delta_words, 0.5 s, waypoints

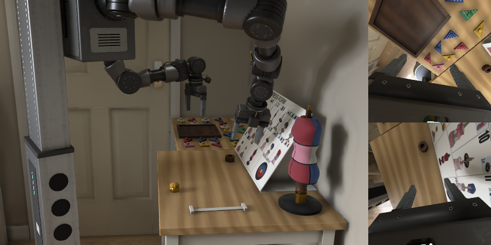R 219 410 1303, -16 93 34, 99 16 3, 71. L 54 415 1724, 0 100 0, 53 0 -85, 110. Base. Camera 556, 0 26 96, 100 -1 0

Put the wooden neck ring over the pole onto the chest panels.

R left 19 down 82 away 134 tipaway 3 ccw 32 tipright 9 L right 0 B500500500
